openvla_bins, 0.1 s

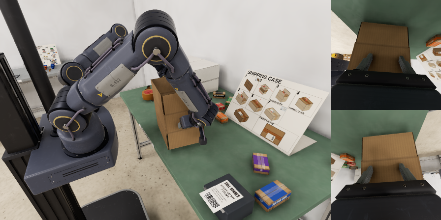R 106 62 845, -12 23 96, -97 20 -17, 77. L 35 -72 1102, 25 91 -34, 97 -20 17, 77. Base. Camera 621, -9 -87 -48

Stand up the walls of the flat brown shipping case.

129 129 125 128 128 128 178 127 126 130 128 128 128 179 128 128 128
